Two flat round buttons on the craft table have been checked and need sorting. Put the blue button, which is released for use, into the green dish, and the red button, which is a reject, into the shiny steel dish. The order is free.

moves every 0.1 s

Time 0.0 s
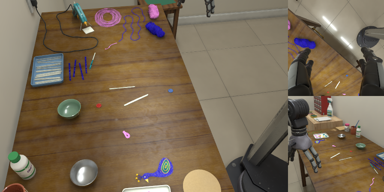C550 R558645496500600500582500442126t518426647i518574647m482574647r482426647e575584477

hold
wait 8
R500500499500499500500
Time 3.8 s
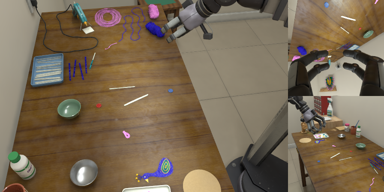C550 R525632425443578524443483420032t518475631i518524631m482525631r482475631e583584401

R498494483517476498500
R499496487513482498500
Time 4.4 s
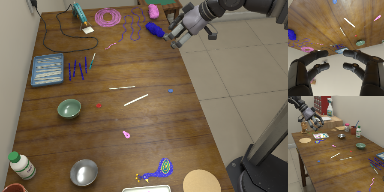C550 R524630419438575523465500406032t518475631i518524631m482525631r482475631e586584396

R500500500
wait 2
R500503500
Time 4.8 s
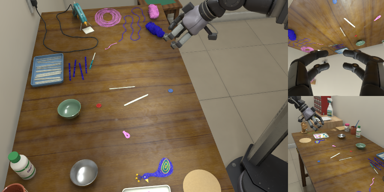C550 R524630419438575523465500406032t518475631i518524631m482525631r482475631e586584396

R500507500e500507500
R500512500e500512500
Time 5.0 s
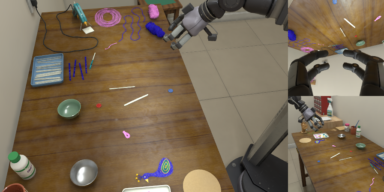C550 R524631419439575523465500406032t518475631i518524631m482525631r482475631e586585396

R500516500e500516500
R500521500e499519500
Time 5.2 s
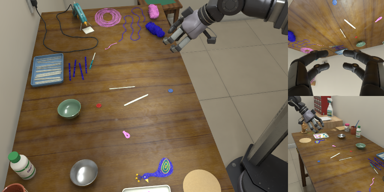C550 R524635419439575523465500406032t518475631i518524631m482525631r482475631e586588396

R500525500e498522501
R500528500e496522501
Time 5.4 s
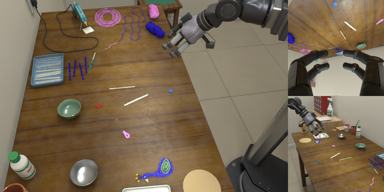C550 R524640419439576523465500406032t518475631i518524631m482525631r482475631e585593396

R500527500e497522501
R500527500e498522501
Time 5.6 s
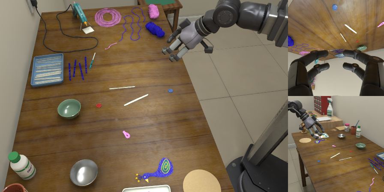C550 R524645419440576523465500406032t518475631i518524631m482525631r482475631e585598397

R500525500e499522500
R500527500e499522500
